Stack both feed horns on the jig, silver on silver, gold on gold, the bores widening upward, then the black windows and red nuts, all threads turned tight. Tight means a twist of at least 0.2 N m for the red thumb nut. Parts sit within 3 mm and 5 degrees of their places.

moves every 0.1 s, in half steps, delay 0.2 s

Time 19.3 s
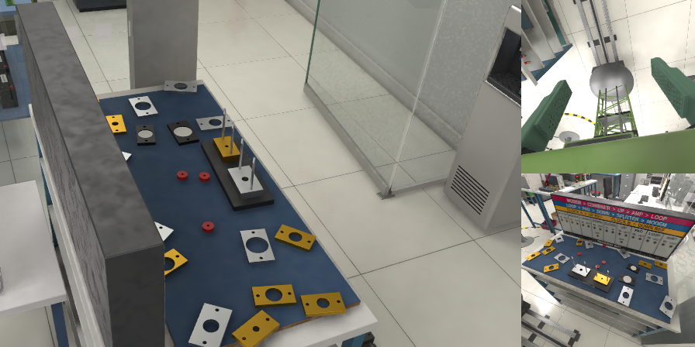C538 R658651527500600500590500544104e676499454

hold
B501500503
B505500511
B510500523
B515500534
B520499544
B525498553
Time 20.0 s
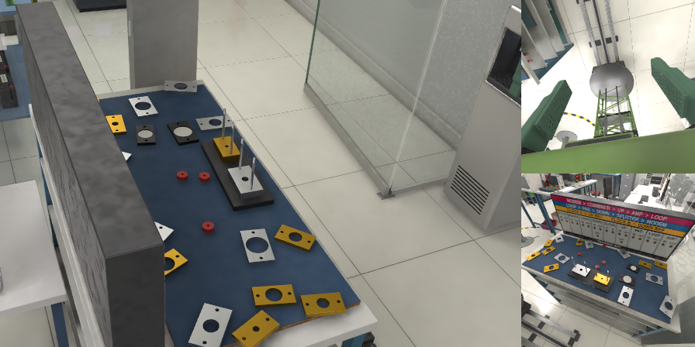C538 R650651528500600500588500548104e672499455

B528497562
B531496568
B534494573
B535491576
B535488578
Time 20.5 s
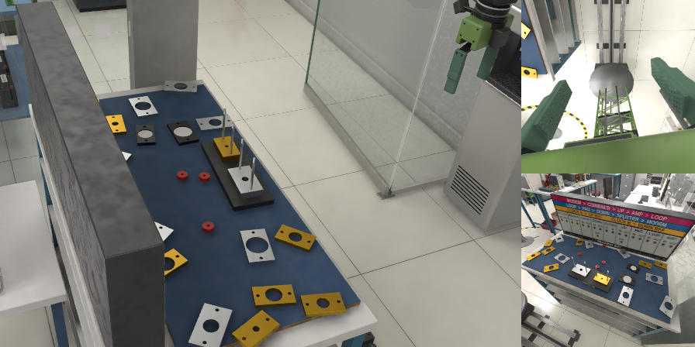C538 R611651527500600500575500566104e651499461

B534487578
B533486576
B530484573
B527483568
B523484561
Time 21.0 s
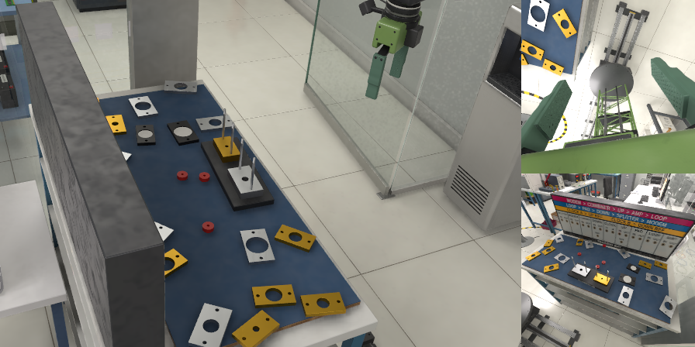C538 R571651518500600500555500584104e624499465

B519486552
B515488543
B511490534
B508493523
B504496511
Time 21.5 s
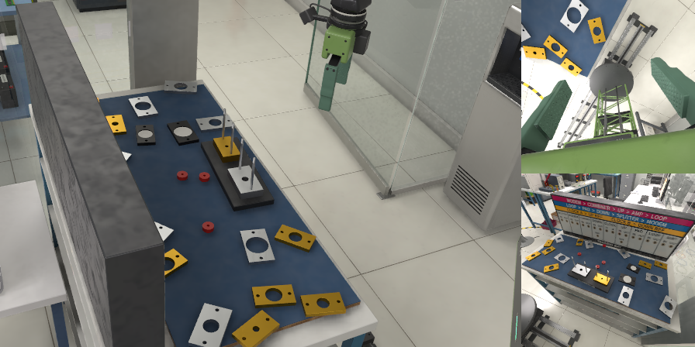C538 R543651504500600500534500594104e607499464

hold
hold
hold
hold
hold
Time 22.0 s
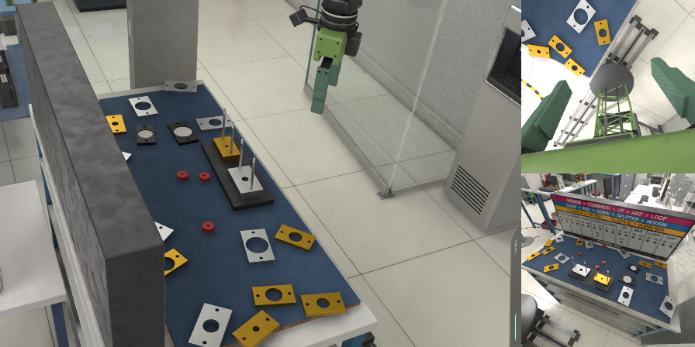C538 R539651502500600500531500595104e604499464

hold
R496502500500498500500
R478512500500492500500
R454526497500484500468
R430542497500474500500
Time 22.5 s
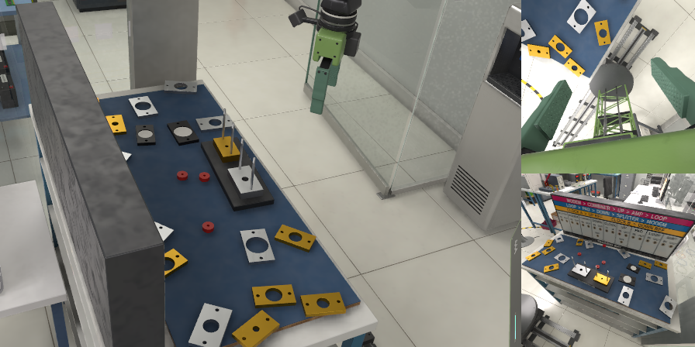C538 R539651502500600500530500595104e604500464

R416550498500468500500
R410554497500466500500
R408556497500464500500
R408556497500464502500
R408556497500466502500
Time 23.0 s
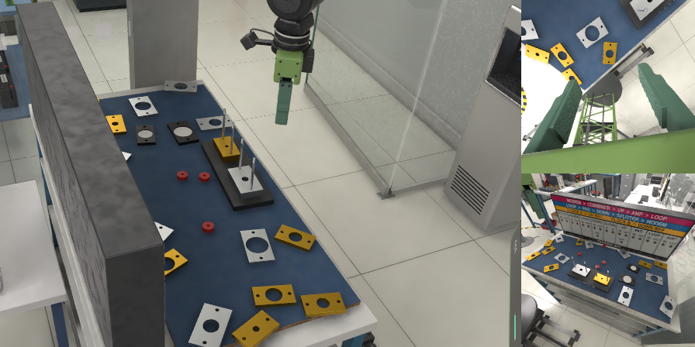C538 R520662501501600500506500600072e585509469

R409556495500466502500
R411558493500464500500
R415562490500462500500
R417564488500462502500
R419566486500462502500
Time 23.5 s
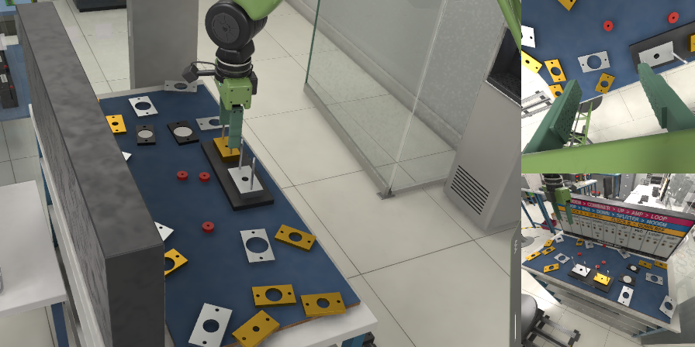C538 R493679500501600500469500595072e562524472

R421568484500460502500
R422572480500458502500
R426572477500458502500
R430574475500458502500
R432576475500460500500
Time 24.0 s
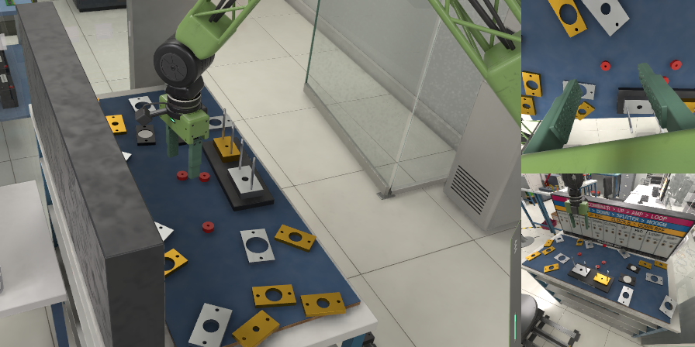C538 R471698495500600500436500577072e541542472

R442580480500462500500
R455582485500466502500
R473572490500474502500
R488556495500484502500
R496530500500492502500
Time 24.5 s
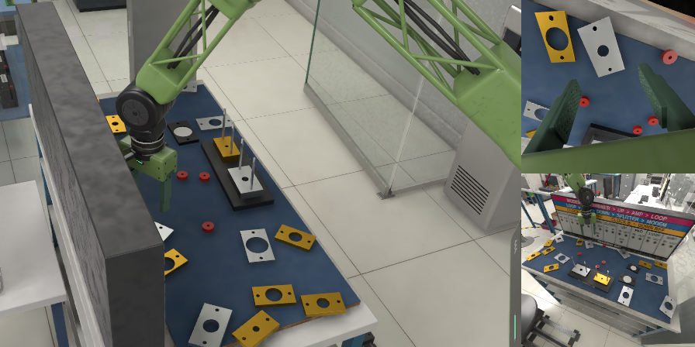C538 R456720490500600500413500549072e523562471

hold
hold
hold
R504522500
R510546497
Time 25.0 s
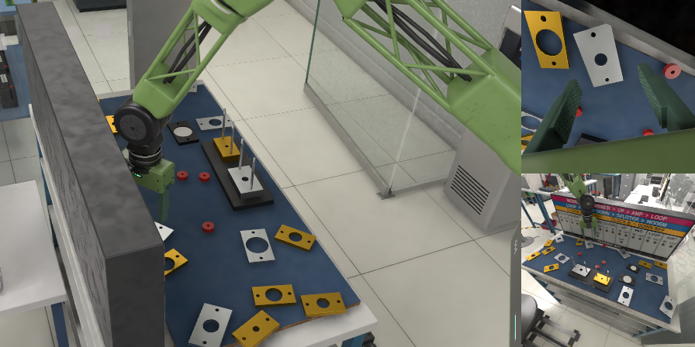C538 R455725490500600500410500544072e519568471

R512560497
R512560497500498500500
R510550499
R504540500
R502528500
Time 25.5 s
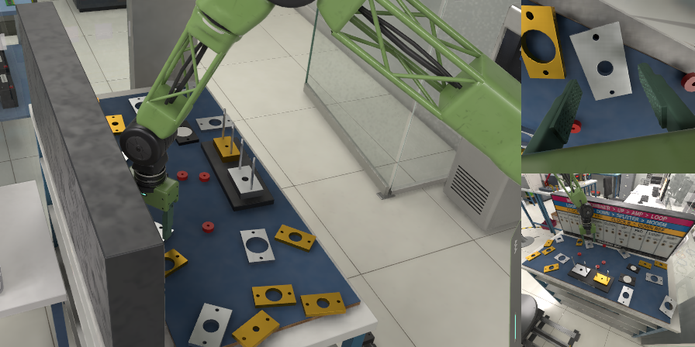C538 R457737489500600500410500544072e515575472

R500520500
R500510500
R500504500
R500500500500500500460
R500500500500500500460
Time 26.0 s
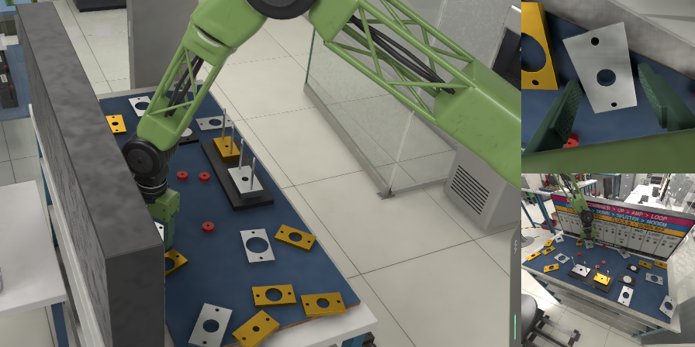C538 R457744489500600500410500544072e513580473

R500500500500500500460
R500500500500500500460
R500500500500500500490
R500500500500500500490
R500500500500500500490
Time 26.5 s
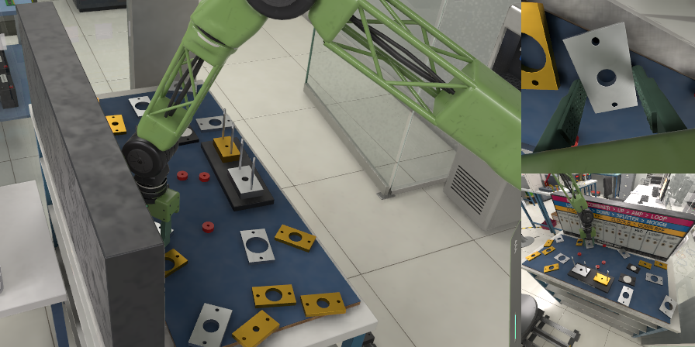C538 R457744489500600500410500544058e513580473

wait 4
R500474500
R502444502
R505416510500496500500
R510406521500492498500
R519416545500482498500
R529432566500472500500
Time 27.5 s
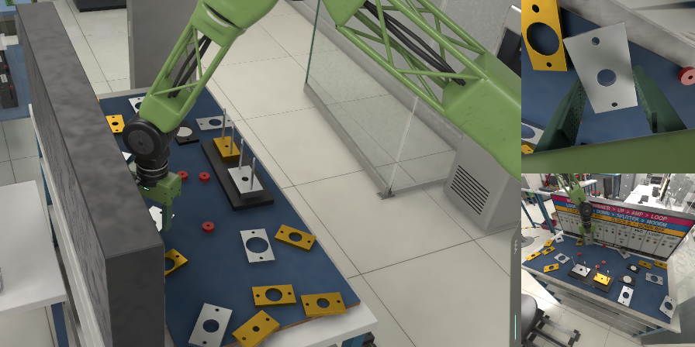C538 R458731491500600500409500542058e517572473

R536454584500468500500
R543466587500466500500
R553472586500464500500
R562472582500464500500
R570472573500466500500
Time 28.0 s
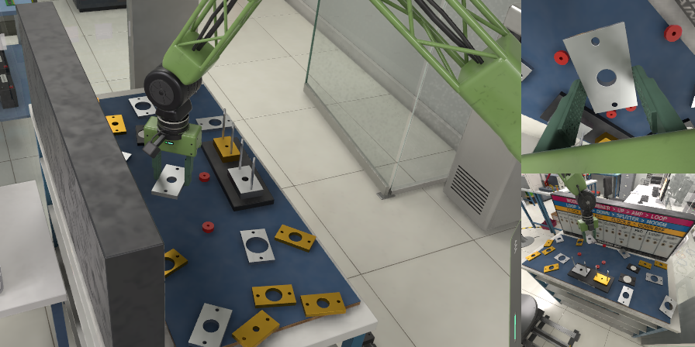C538 R466717508500600500402500519058e529559483

R575474567500468500500
R583476560502470500500
R588476556502472498500
R588478550500474498500
R584482548500474500500
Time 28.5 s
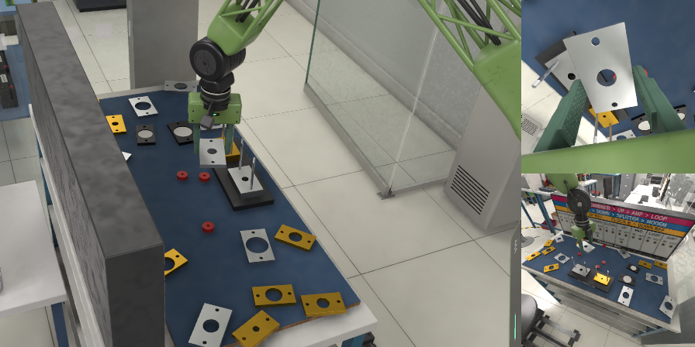C538 R486710528499600500401499487058e543550496

R565498535500476500500
R542514523500480498500
R519516511500488498500
hold
hold
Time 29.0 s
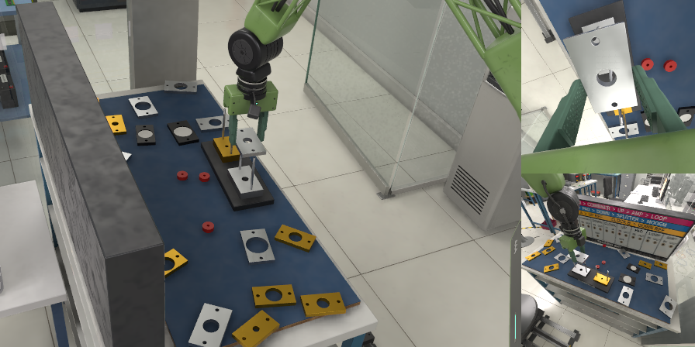C538 R506709539500600500407500463058e554545505

hold
R498506502
R500510502
R500516500
R500518500
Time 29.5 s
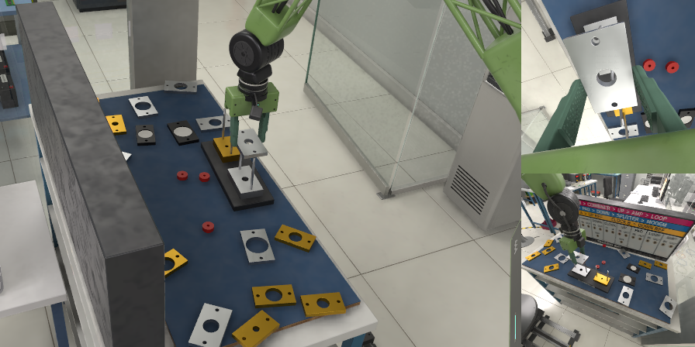C538 R506709539500600500407500463058e554546506

R500522500
R500524500
R500516500500498500500
hold
hold
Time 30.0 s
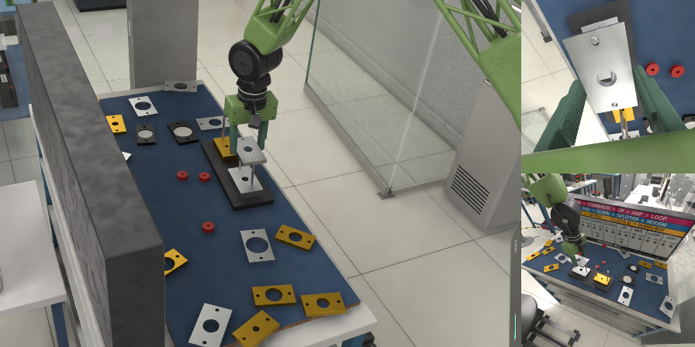C538 R506715539500600500407500463058e551549507

R502498500
R502490500502502500500
R500488500
R500492498
R500508500
R500516500
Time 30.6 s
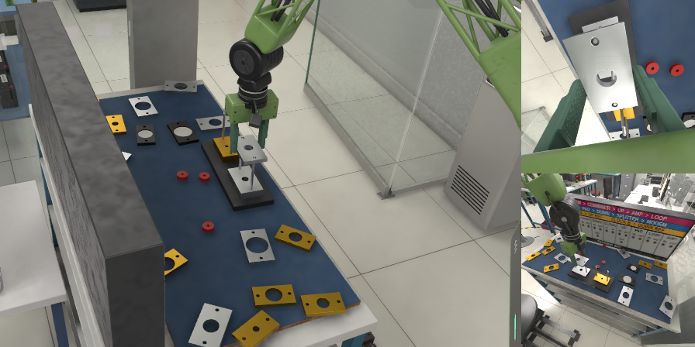C538 R506713539500600501407500463058e552548507

R500512500
hold
hold
hold
R500522500
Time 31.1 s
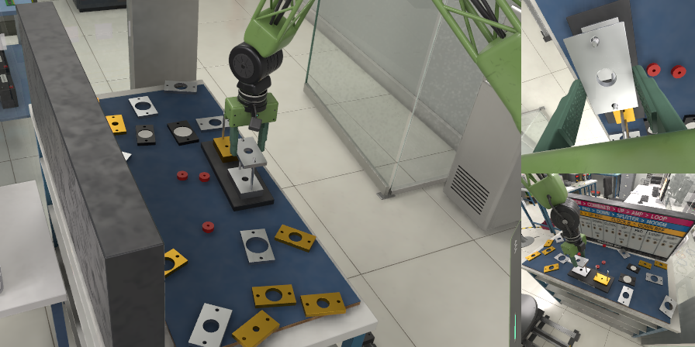C538 R506716539500600501407500463058e551550507

R500546500
R500562502
R500564500
R500556500
R500546500
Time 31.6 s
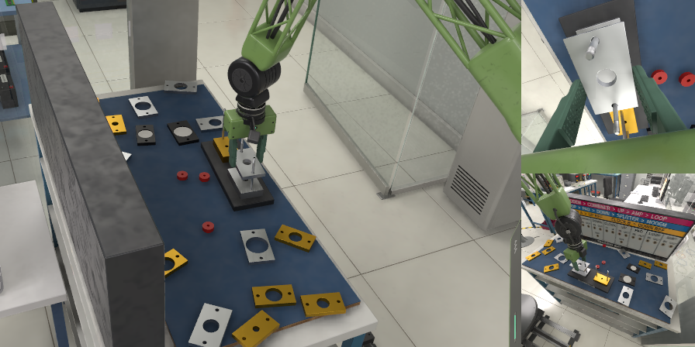C538 R506726539500600501407500463058e547556510

R502528500
R500514500
hold
hold
hold
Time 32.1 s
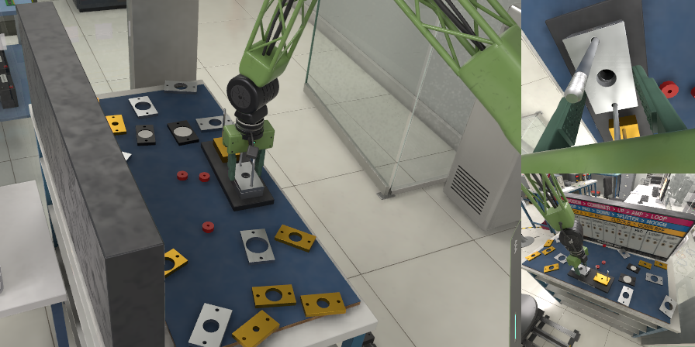C538 R506734539500600500407500463058e542564514

R500502500502500500512
hold
hold
hold
R500484500
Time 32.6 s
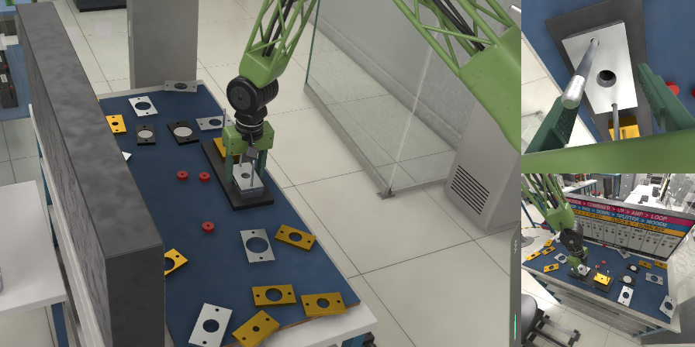C538 R506735539500600501407501463070e542564513

R500458500
R500426500
R500404500
R484400505498502500500
R459410515498506500500
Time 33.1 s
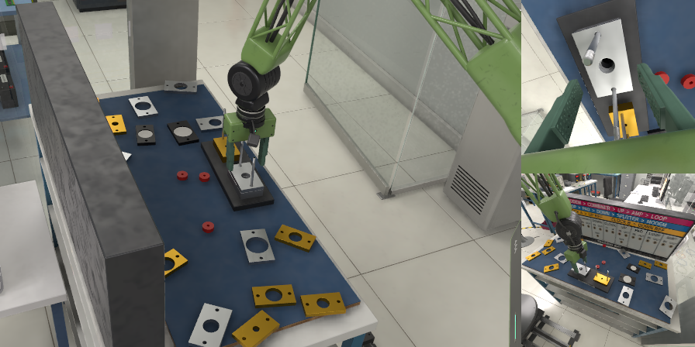C538 R506726539500600501407501463070e546557511

R432440525498510500503
R412476531498512500500
R400504536498512500500
R395514538498514500500
R397514538498516502500
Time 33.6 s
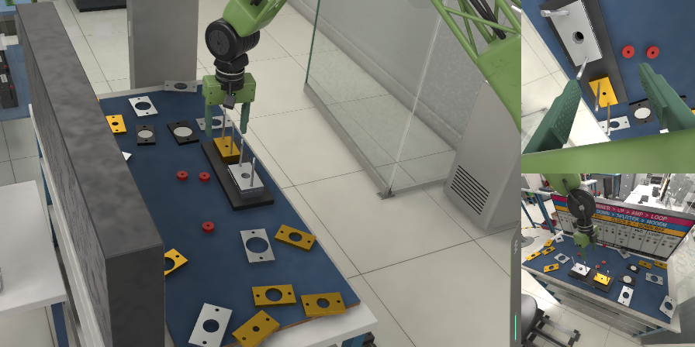C538 R490707545500600500405500470073e549550506

R396514536498516502500
R396516534498516502500
R394516532498516502500
R394518532498518502500
R396520530498520500500
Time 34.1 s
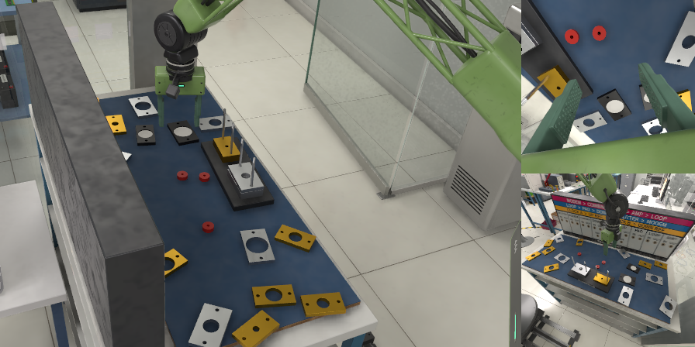C538 R464710554500600497401499483073e536568510

R395524522498522500500
R394528510496528502500
R405542493496534502500
R424562476496538500500
R448570472496532500500
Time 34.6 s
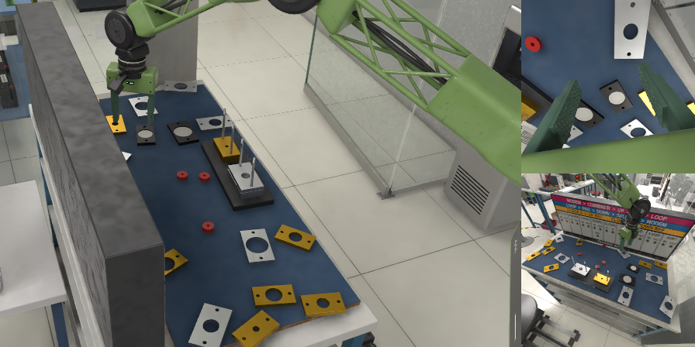C538 R433716560499600494400499507073e522594513

R472566480496520500500
R491544491498510500500
R498520496
hold
hold
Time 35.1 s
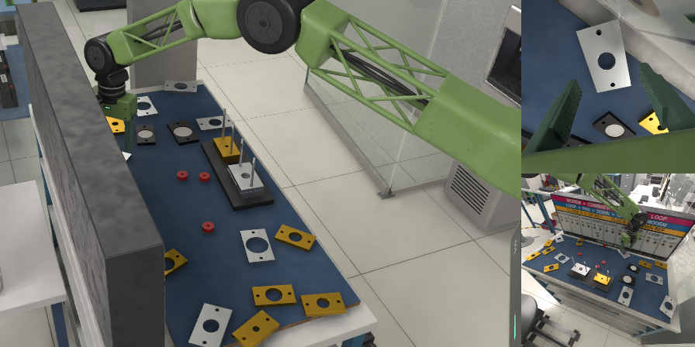C538 R423731555498600492404501527073e514614511

hold
hold
R500522500
R500546498
R500552496
R500538496
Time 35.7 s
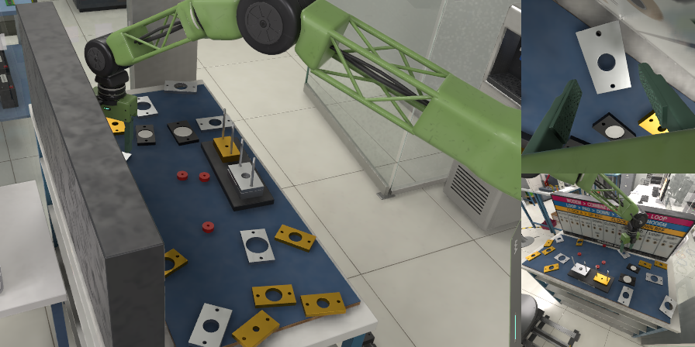C538 R423733555498600492404500527073e514615511

R500526498
R500522500
R500512500
hold
R500500500500500502460
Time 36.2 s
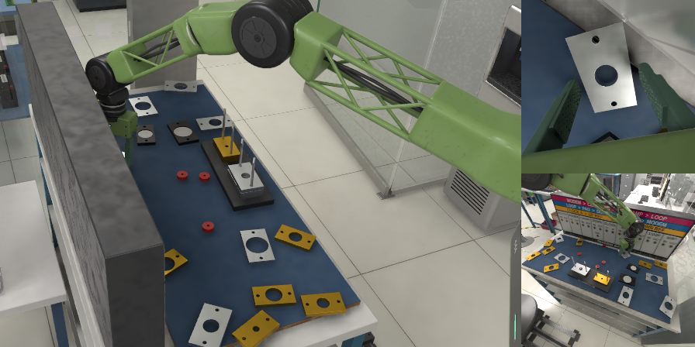C538 R423743554498600492404500527073e512621512

R500500500500500500460
R500500500500500500490
R500500500500500500460
R502498500500500500460
R500498500500500500460
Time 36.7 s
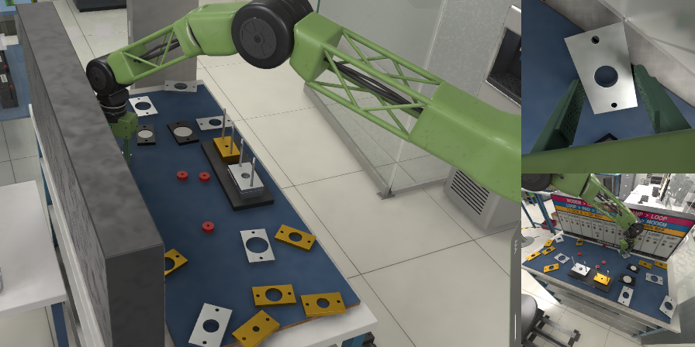C538 R423744554498600492404500527062e512622512

R498500500500500500490
R500500500500500500490
R500500500500500500490
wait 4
R500472502
R502440506
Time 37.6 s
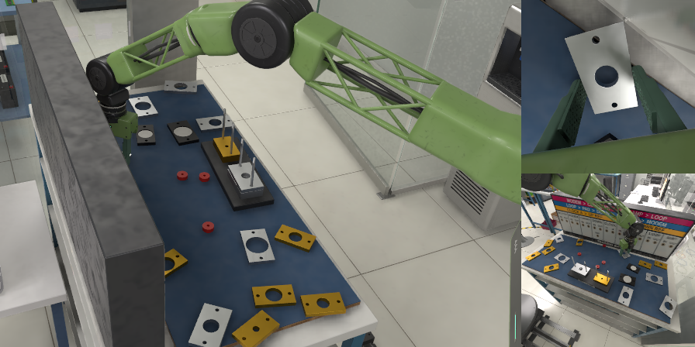C538 R423744554498600492404500527058e512621512

R511410511500496500500
R519402517500488500500
R540408525500474500500
R562422529500462500500
R584442518500462500500
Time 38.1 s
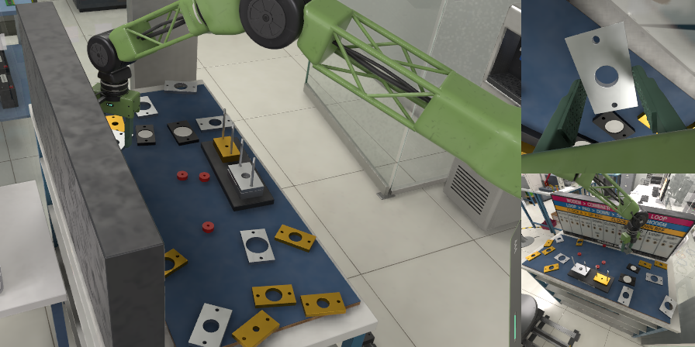C538 R426727557498600492403500523058e516609512

R600460499500468498500
R605472482500474498500
R607478476500478498500
R606482470500482500500
R606482466500486500500
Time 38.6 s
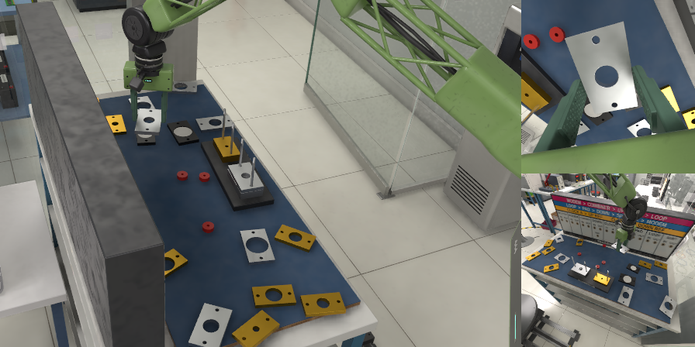C538 R449713559500600492400500492058e529583513

R603484462500486498500
R603486462500486498500
R603486462498488498500
R603486462498488498500
R603486462500488498500
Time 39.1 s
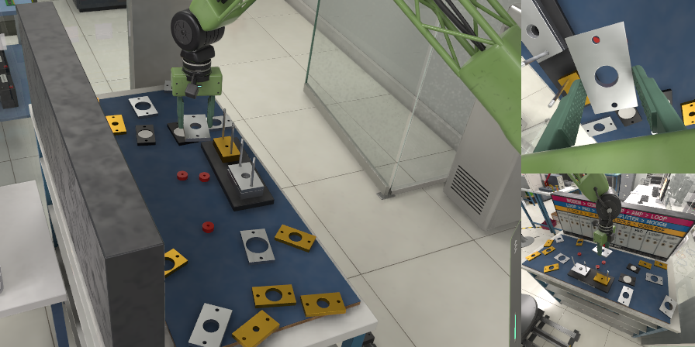C538 R477708549501600493403499477058e542561510

R597490463500488498500
R576504472498486498500
R549520484498488498500
R521520492500494498500
R506506498500498500500
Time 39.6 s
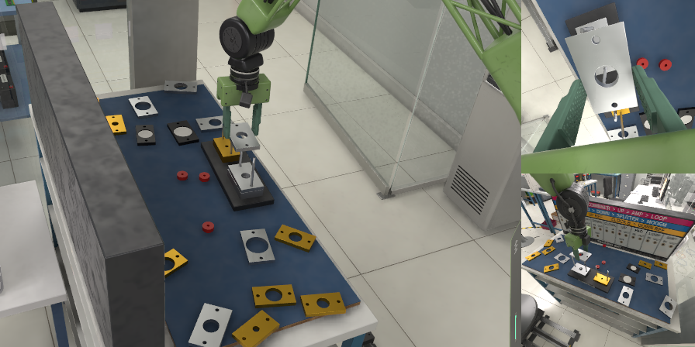C538 R503706540502600492406500465058e554547507

hold
hold
R500504500
R500510498
R500516500
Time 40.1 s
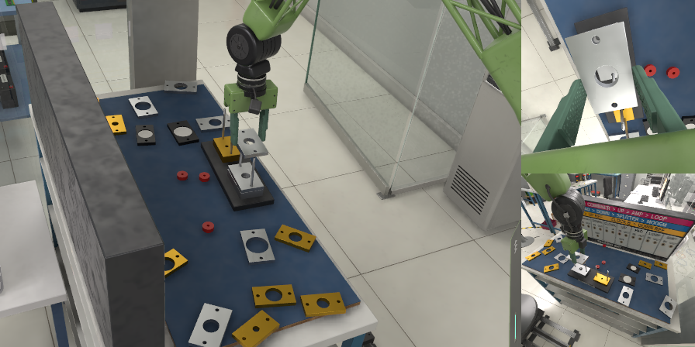C538 R506708539503600492407500462058e554547508

R498518500
R500522500
R500524500
R500516500
hold
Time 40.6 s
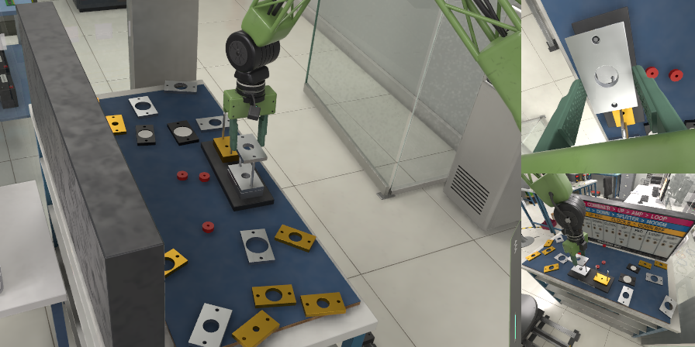C538 R506713539503600492407500462058e552550509

hold
hold
R500528500
R500558500
R498572502
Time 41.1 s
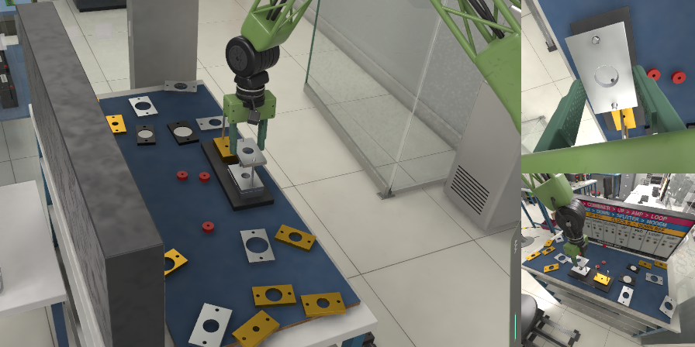C538 R506715539503600492407500462058e551552510

R500564500
R500544500
R500524500
R500506500
hold
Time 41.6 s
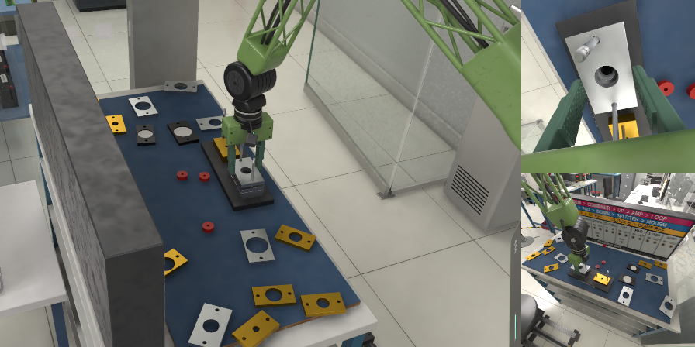C538 R506731539503600492407500462058e544563515

R500502500
hold
R500502500502500500512
hold
hold
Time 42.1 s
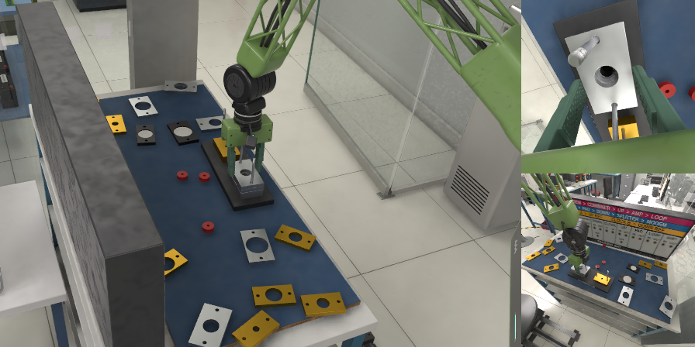C538 R506732539503600492407500462058e544564515

hold
R500494500
R500472500
R500442500
R500414496
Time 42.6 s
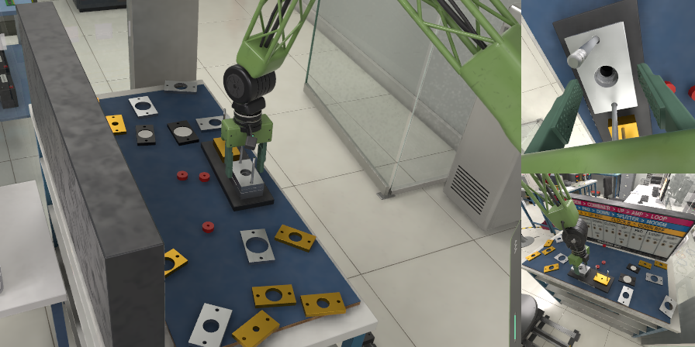C538 R506731539503600493407500462070e544563515

R497402486500502500500
R485416459500508500500
R475444430502512500500
R465482408502516500500
R464506398502518500500
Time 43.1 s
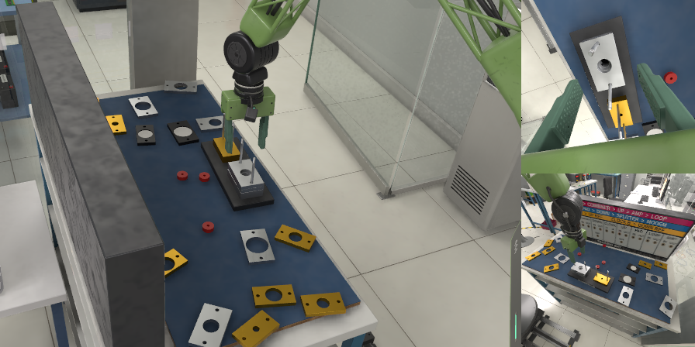C538 R504709533503600493406500466070e552548506

R464518396502518500500
R466520396502518500500
R472518396502520500500
R478518395502518500500
R484518393502516500500
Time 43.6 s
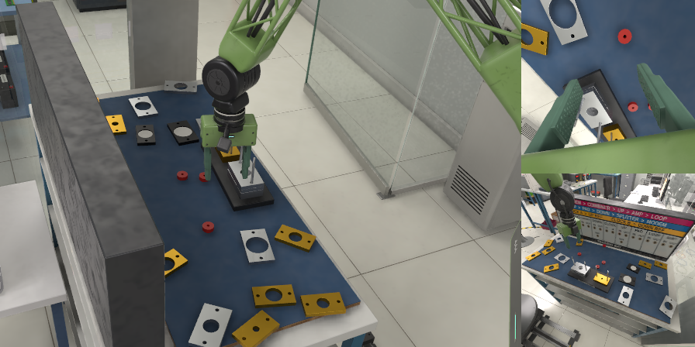C538 R495711505502600495402501483070e543545487

R490518390502518500500
R496516390502518500500
R500516392502516502500
R506518393502516502500
R510518391500516500500
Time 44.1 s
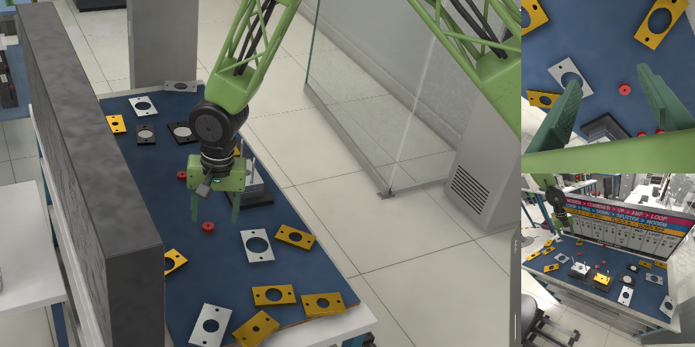C538 R491716475501600498400501500070e535546467

R512516391500514500500
R510518395502514500500
R513530401502514500500
R510546415500514500500
R506554445500512500500
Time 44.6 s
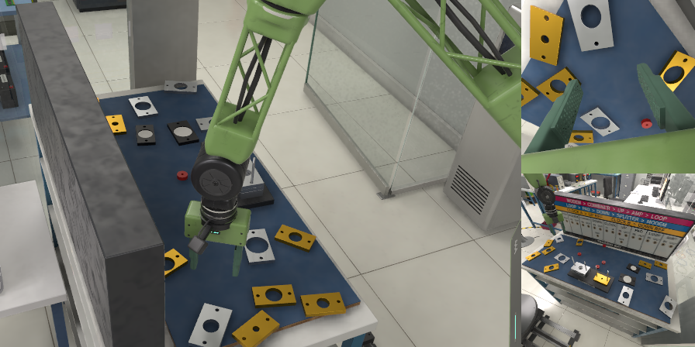C538 R494720449501600499401501513070e530547445

R502550474500508500500
R501532492500504500500
hold
hold
R500500500
